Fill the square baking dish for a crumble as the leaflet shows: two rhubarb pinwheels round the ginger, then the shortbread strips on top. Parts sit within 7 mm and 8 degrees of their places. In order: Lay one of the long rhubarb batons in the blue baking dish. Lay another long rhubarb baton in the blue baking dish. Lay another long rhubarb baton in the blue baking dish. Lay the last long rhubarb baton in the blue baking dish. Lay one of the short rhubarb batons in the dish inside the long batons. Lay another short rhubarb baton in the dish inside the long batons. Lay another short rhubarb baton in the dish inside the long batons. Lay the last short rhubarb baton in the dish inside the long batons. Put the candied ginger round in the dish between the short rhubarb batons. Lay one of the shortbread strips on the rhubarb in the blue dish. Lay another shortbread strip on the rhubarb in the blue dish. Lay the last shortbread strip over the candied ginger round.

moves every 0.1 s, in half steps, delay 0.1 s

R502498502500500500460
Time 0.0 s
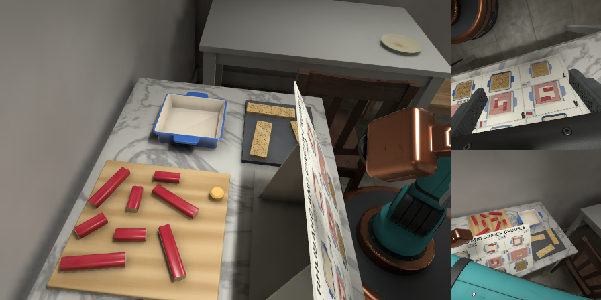C544 R582589306500600500486500401110

R493494507500500500460
R478488513500500500460
R455480523500500500462
R436474529
R415468538500498502500
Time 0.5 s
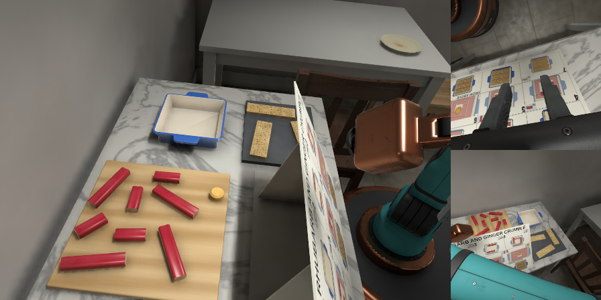C544 R577587308500600500486500401038

R397462545500496502500
R384460551500492502500
R376460555501488504500
R374466558500482504500
R374472560501480506500
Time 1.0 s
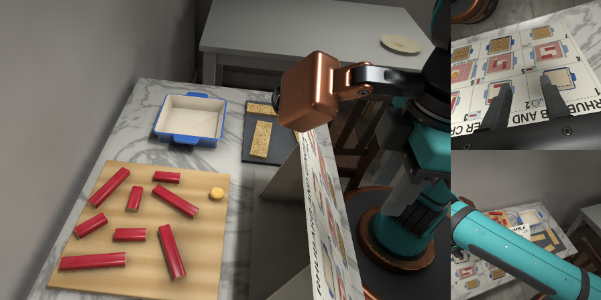C544 R555580317499600500491500400038

R373480563500478506500
R371490563500478508500
R374500565500476510500
R380508564500472512500
R388518563500466516500
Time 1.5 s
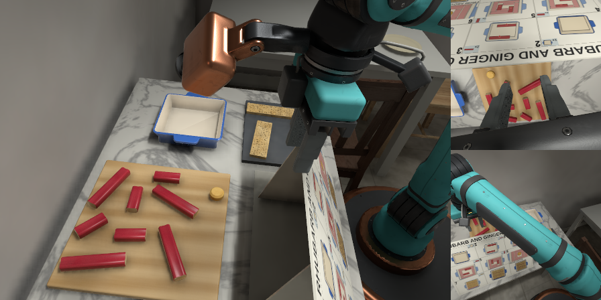C544 R527578330495600499507500400038

R396526558497462522500
R404536556496458524500
R411542554492458527500
R416550555491458527500
R419560555489460528500
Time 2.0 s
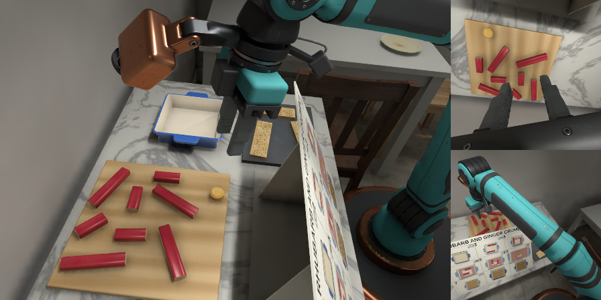C544 R506585341482598493535500406038

R422568557486460527500
R421574556484460529500
R419578558481462527500
R417580559480464528500
R413582562479466528500
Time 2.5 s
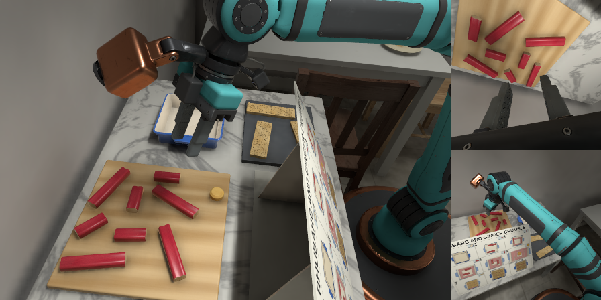C544 R489599353468592475560499420038

R409580562478466527500
R405578561476468524500
R402576560477470521500
R399572556477470519500
R397570550478470516500
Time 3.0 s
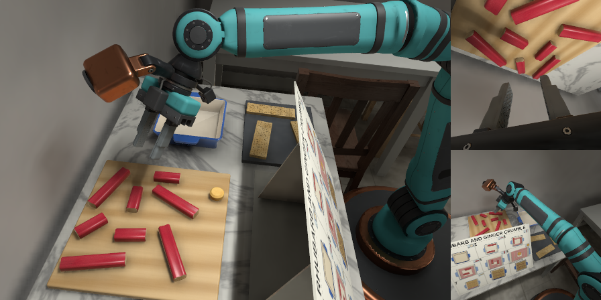C544 R469616365462580453578500437038

R405568540480472515500
R421570527481476513500
R446566514484480511500
R467560502487484507500
R484542500492488504500
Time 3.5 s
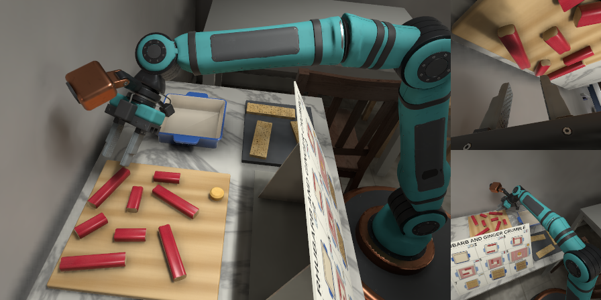C544 R451631371466569436588500453038

hold
R500506500
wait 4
R504496501
R504494501
hold
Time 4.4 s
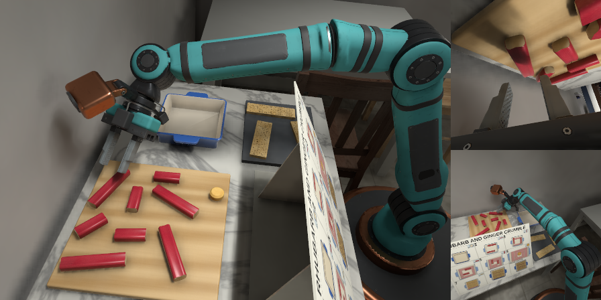C544 R450636371468567433590500456038

hold
R503496500
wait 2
R500510494
R497522489501500501500
R494534483
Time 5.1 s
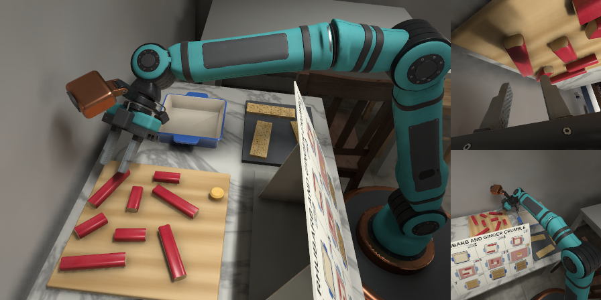C544 R450636371468567433590500456038

R492534482
R494530486
R497524489
R498514493
hold
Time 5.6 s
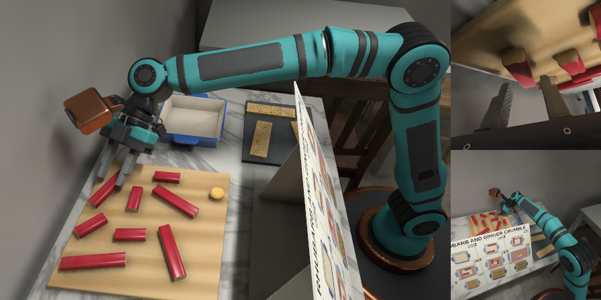C544 R448643367467567433590500456038

hold
R501496501500500500479
hold
hold
hold
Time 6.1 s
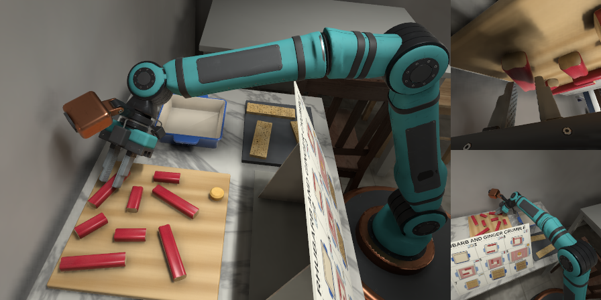C544 R448644367467567433590500456023

R503494503
R503482503500500500493
R503466503500500500504
R507446507
R516434515499498499500
R537434537496494496500
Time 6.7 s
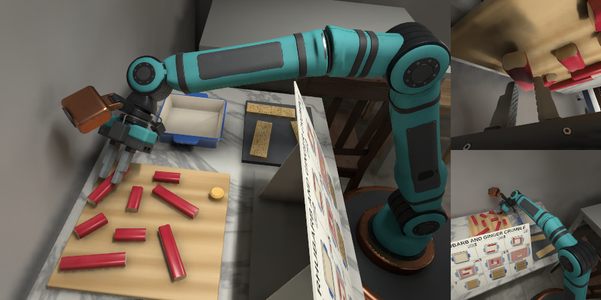C544 R448640367468567434590500456022

R556446560495490490500
R574462581492486485500
R586476592493484482500
R591490598492482480500
R594494601492480477500
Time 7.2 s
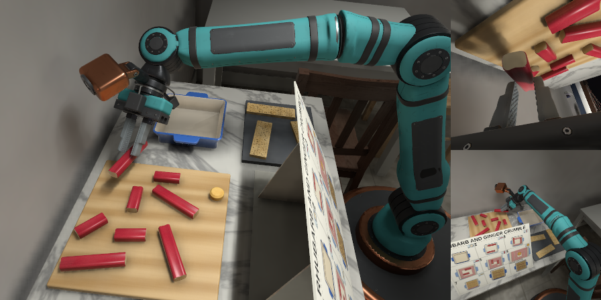C544 R459630379477567429592493462022

R595496600492478475500
R595500601494476474500
R595500601495476474500
R595500599496478474500
R595500597496480476500
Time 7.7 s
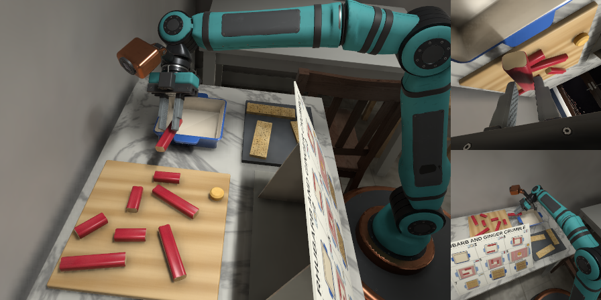C544 R478630400498565424594476477022

R589502592496480479500
R581506584498482480500
R568510572498486485500
R553518553500490487500
R539524536500492491500
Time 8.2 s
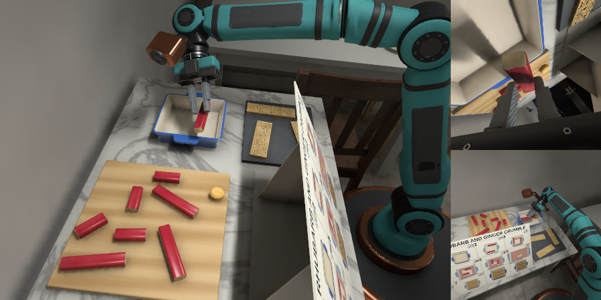C544 R496631418517562423592462490022

R522520518
hold
hold
hold
hold
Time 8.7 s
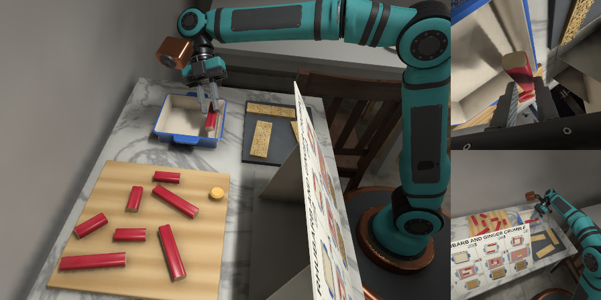C544 R500634423522561424591458493022

hold
hold
hold
R501498497
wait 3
R501512502
R500526504
R500538504499498498500
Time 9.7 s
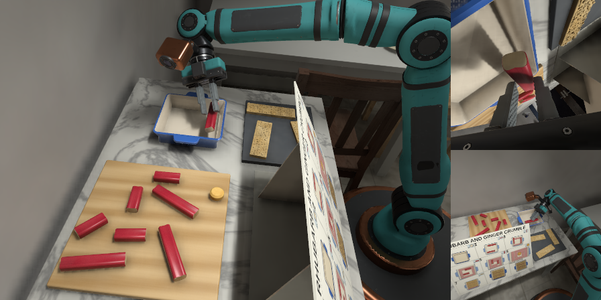C544 R500635423522561424591458493022

R502538504
R503534501
R502528499502500499500
R501522497
R500516496500500500510
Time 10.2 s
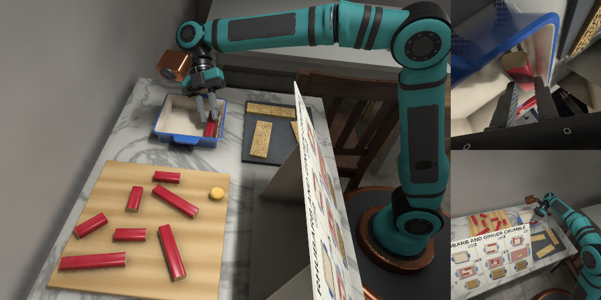C544 R500643424523560424590457494022

R500510496500500500504
hold
hold
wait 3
R502484499
R504470498501500502500
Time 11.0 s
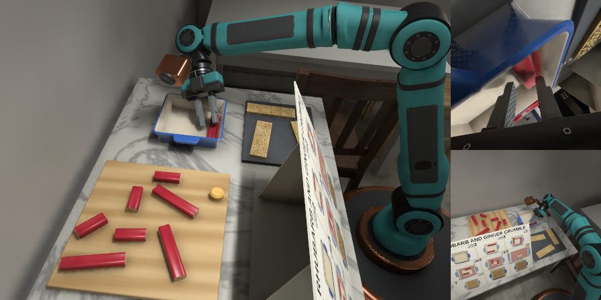C544 R500645423523560424590457493026

R508450498502496504500
R514438496505492506500
R525438491510486513500
R537444486515480520511
R549456482517474525500
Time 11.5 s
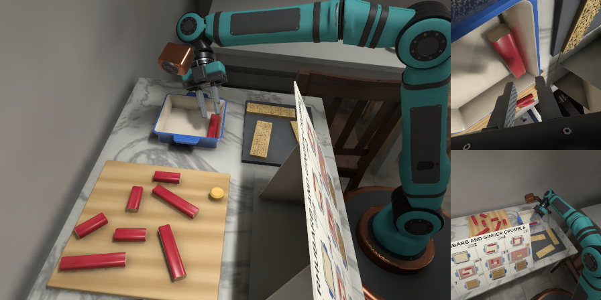C544 R502636423524563426592460496026

R554468479517472528500
R558478478518472530500
R560484478517474530500
R559490479515478527500
R551492481513482522500
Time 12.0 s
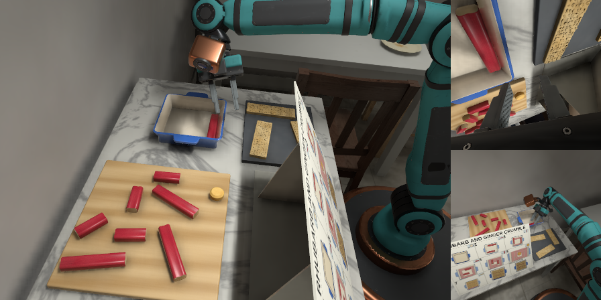C544 R512630419523576439597479510037

R535496488
hold
R508498499500498502500
hold
hold
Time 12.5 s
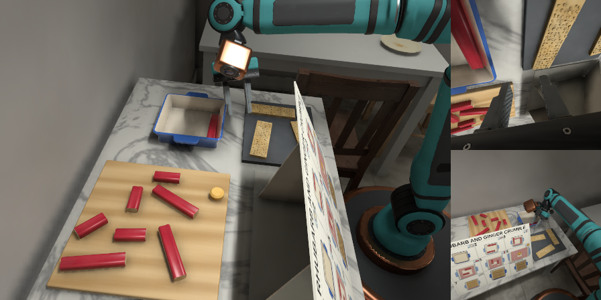C544 R519629417519581445598488517037

hold
hold
B501500500
B507503500
B520507500
B534511500
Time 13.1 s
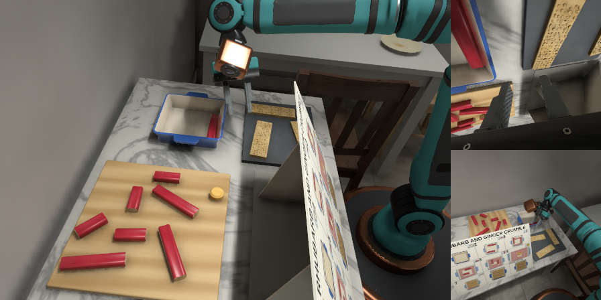C544 R518629417519581445598488517037

B546515500
B553518500
B557520500
B557519500
B552518500
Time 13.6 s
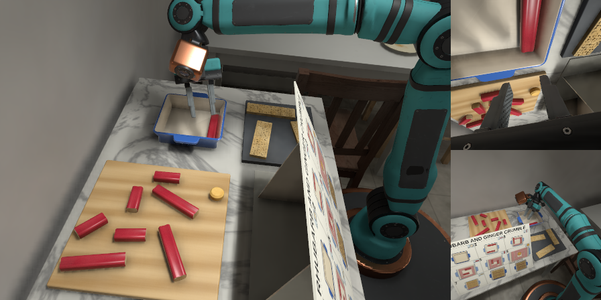C544 R493629412519581445598488517037

B543515501
B532511501
R504496500 B518505500
hold
hold
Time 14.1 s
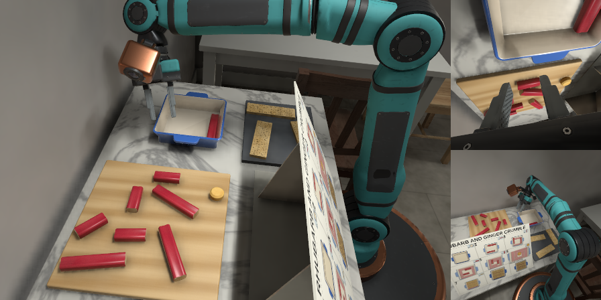C544 R472629408520581445598488517037

hold
hold
R504500477504492502500
R509498455506482503500
R511498429513470505500
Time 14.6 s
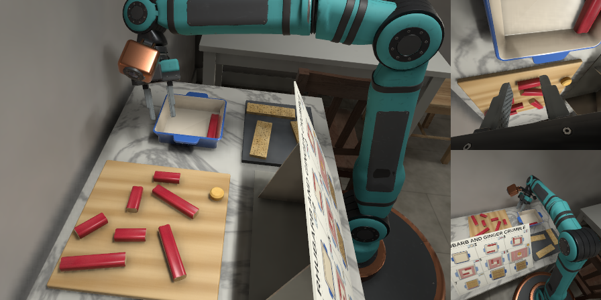C544 R472629408520582446598488518037

R511498417514464507500
R511500414516460510500
R510500416516458511500
R509500421515456512500
R506500424514456511500
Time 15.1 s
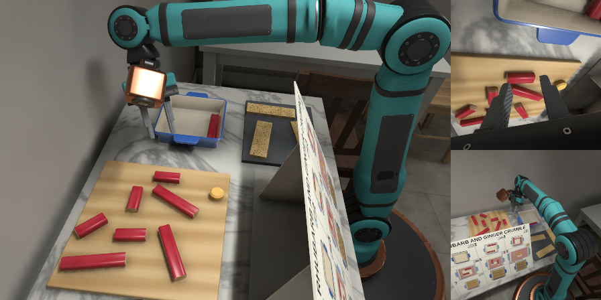C544 R474630392527588460591490541037

R503500426513456512500
R501500429513458513500
R500500430512458514500
R497500433511458514500
R496500434509458515500
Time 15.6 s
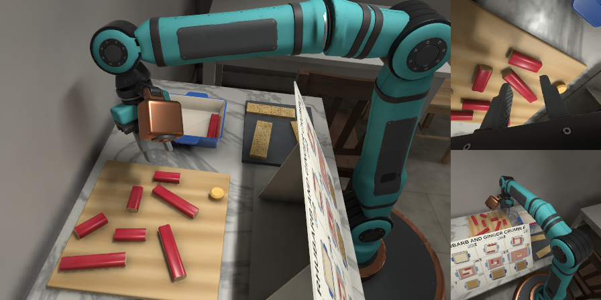C544 R475630376529593479575492566037

R492500435510458517500
R488500436509458518500
R486500437507456518500
R482500438506456519500
R480500437505456519500
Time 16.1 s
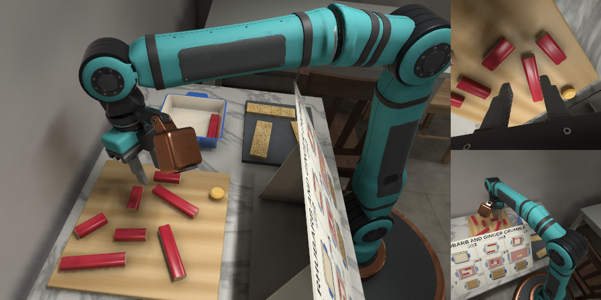C544 R472631362522597494551494586037

R477498439503458519500
R474500436502458520500
R471500436500458520500
R468500435501458519500
R462498434499458519500
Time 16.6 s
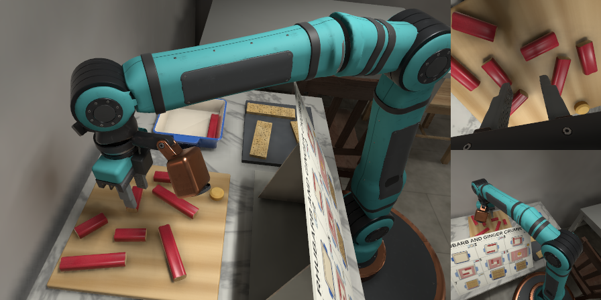C544 R467631349509600501523497597037

R455500432498458521500
R450502426497458521500
R446506423495460518500
R448516423496472514500
R455528431
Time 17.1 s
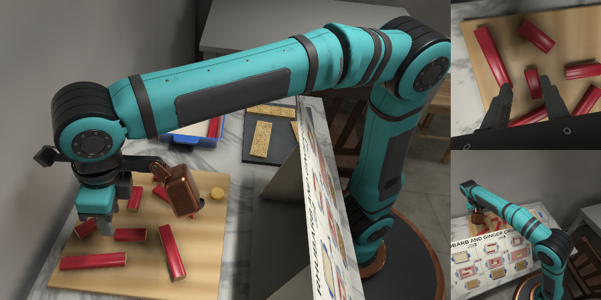C544 R457632334495600500493499600037

R471538449
R487540469
R498528487
hold
hold
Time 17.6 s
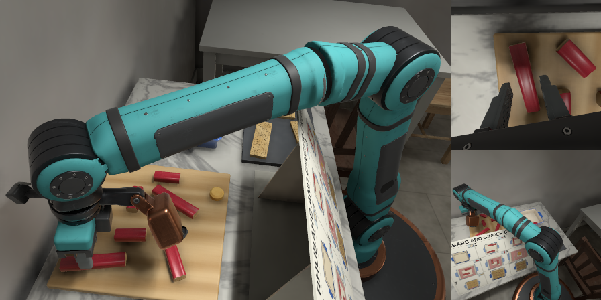C544 R451639323491600499487500599037

hold
hold
hold
hold
R501496504
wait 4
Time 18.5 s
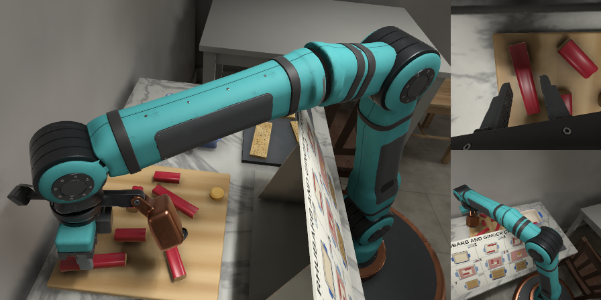C544 R451640324491600499487500599037

R508510501
R514522502
R516528503
R516524503
R512516502
hold
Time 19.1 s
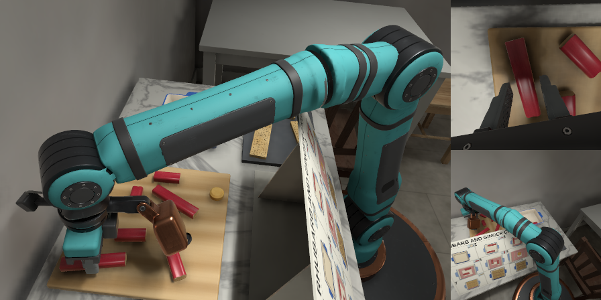C544 R453644324491600499487500599037

hold
R502498500500500500480
hold
hold
R502496502
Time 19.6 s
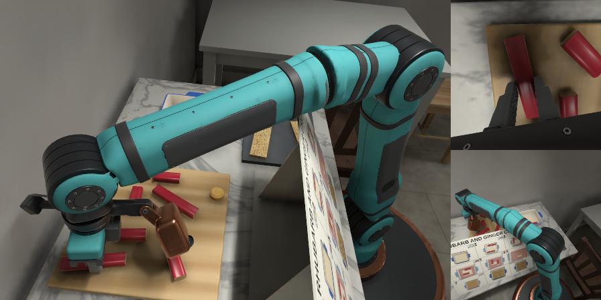C544 R453646324491600499487500599023

R502494502500500500493
R502480502500500500504
R504462503
R506442513498504500500
R509430528498508500500
R514436557494520499500
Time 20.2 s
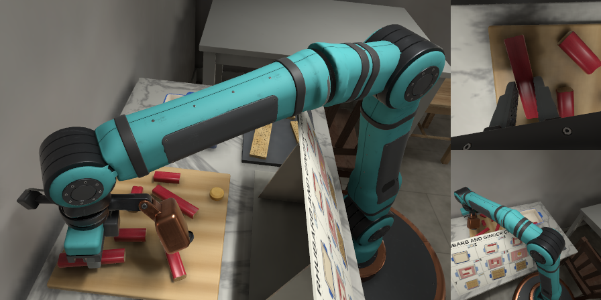C544 R454641324491600499487500599023

R521450584492532501500
R525468602490540501500
R527480607490544501500
R526490605490546502500
R524496601490546502500
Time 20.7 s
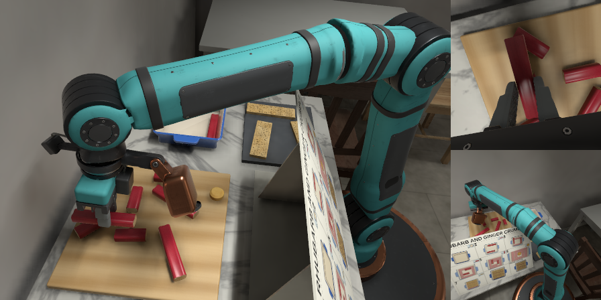C544 R457632340491599495509506599023

R523496596490546503500
R522496592491546504500
R520496590491546504500
R520498590489546506500
R520496589490546506500
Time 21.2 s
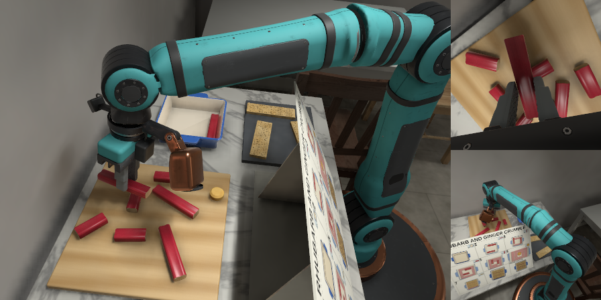C544 R461632360487599491541513590023

R521496585490546507500
R520496585492546507500
R520496585493546507500
R519498586493546508500
R519498586492546509500
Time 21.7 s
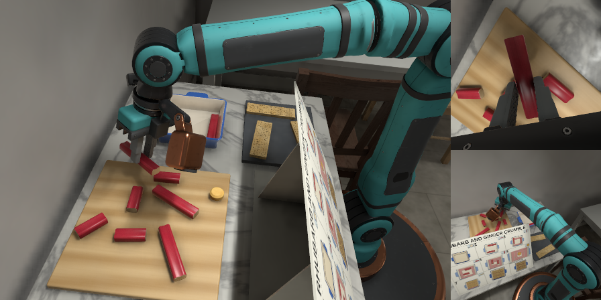C544 R465632378479597490567522571023

R518498586494546511500
R518496588495546512500
R519496590497546510500
R518496592496546509500
R519498594497546510500
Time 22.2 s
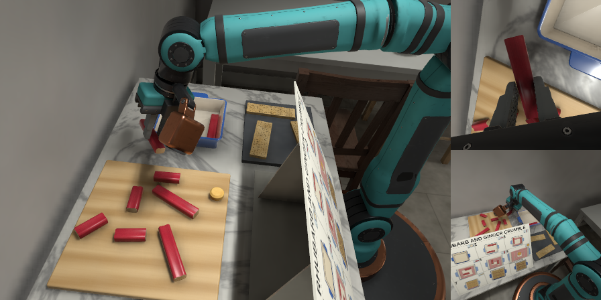C544 R468632396470595494585530543023

R521498597496546512500
R523500602497546512500
R522498604500546513500
R521502603501542511500
R520508596502538509500
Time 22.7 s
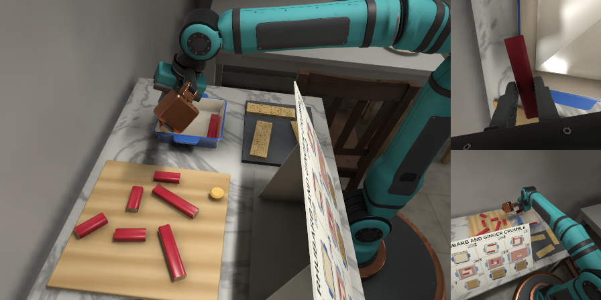C544 R472632416462592503592537512023

R516516577501530508500
R512522553502522506500
R507516530
hold
hold
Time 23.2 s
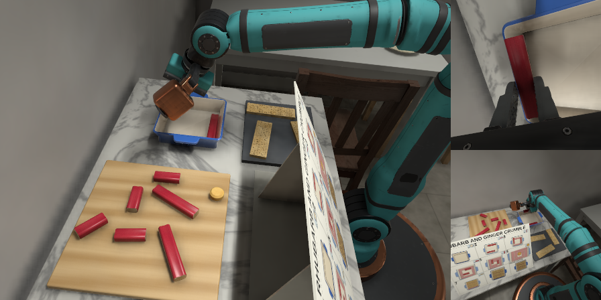C544 R475635431459590512590542494023

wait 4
R502500498
hold
hold
hold
R502512498
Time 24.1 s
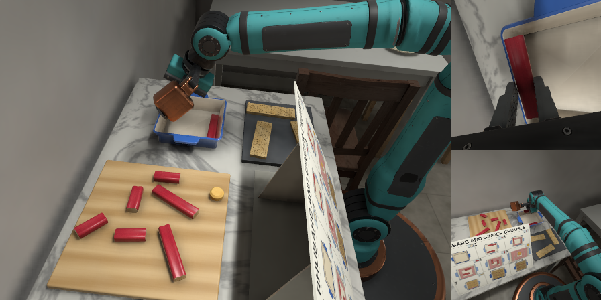C544 R475636432459590512590542493023

R502526498500502500500
R502538498
R502538498
R502534498
R502530500
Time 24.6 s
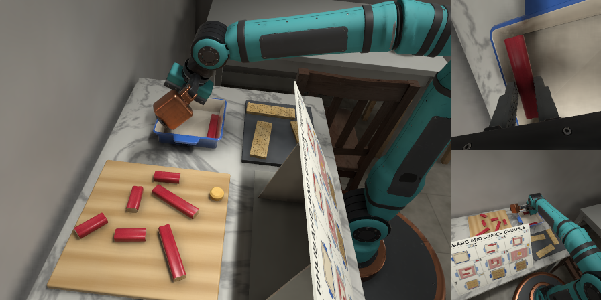C544 R475642431459590512590542493023

R502522502
R502516504500500500510
R502508502500500500504
R502504502
hold
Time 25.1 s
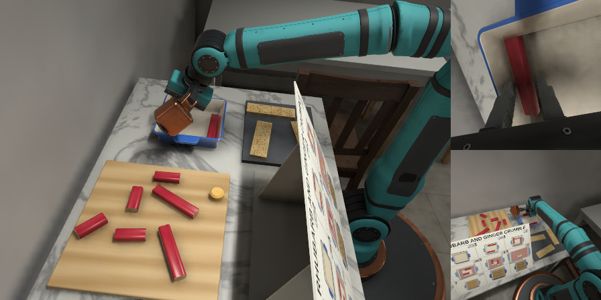C544 R475646432459590512590542493026

hold
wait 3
R502482500
R502464498
R504442490498494500500
R504432476498488496500
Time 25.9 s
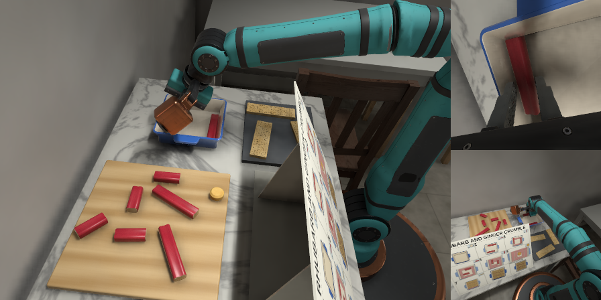C544 R475645432459590512590542493027

R505432452494478492500
R506444428490468488511
R506460412488462486500
R507474406489458483500
R506486408490456483500
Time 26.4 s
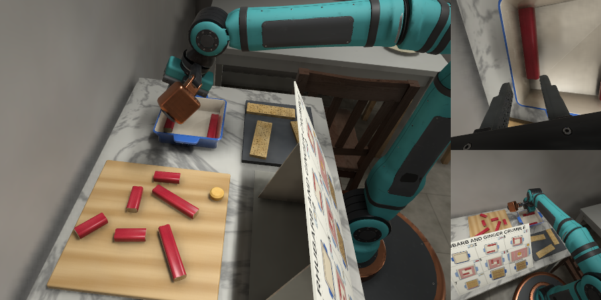C544 R476633422463593502593537506038

R508494410490456483500
R507496414489458482500
R507498415490458479500
R506498417491458479500
R507498416492458479500
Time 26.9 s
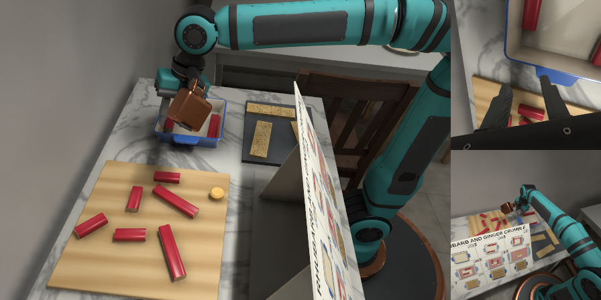C544 R477631403477596487591526532038

R507498417495458479500
R507498416496458479500
R507498415497458479500
R507500413496458478500
R507502409497458477500
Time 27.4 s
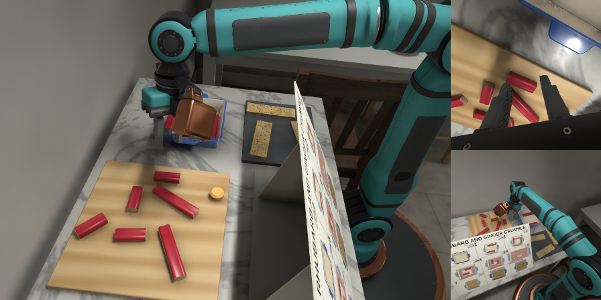C544 R478631386497598479580515558038

R508508407501458477500
R508518407501460478500
R509528415502464481500
R511536437501472484500
R511538460501480487500
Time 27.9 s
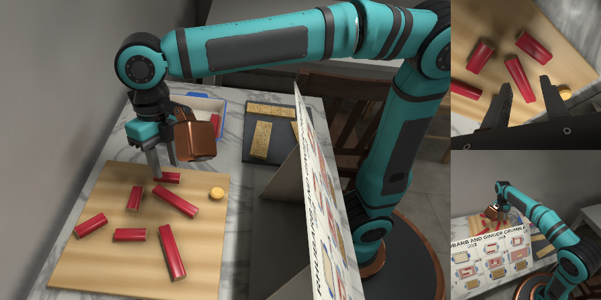C544 R479633367517597482562504579038

R510528482
hold
R504502499500498500500
hold
hold
